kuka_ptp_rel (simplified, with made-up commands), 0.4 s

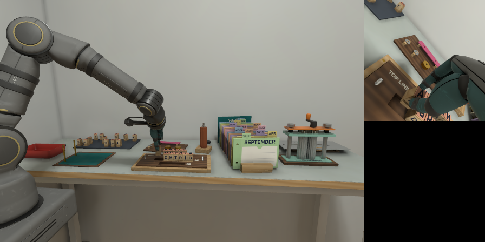R joints 24 19 -39 113 70 53 -107, 376 -298 68, 12 1 -99, 99 2 12, 6, tips 13 25 105, 13 51 106, 5 37 54. Torso joints 442. Base. Camera -308 -474 292, 98 12 -18, 12 -99 -2

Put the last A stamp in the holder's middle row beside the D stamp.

PTP_REL {A1 0.53, A2 1.23, A3 -0.39, A4 0.52, A5 3.07, A6 0.80, A7 -2.62}
GRIP(0.0)
SET_torso({t1 -1.0})
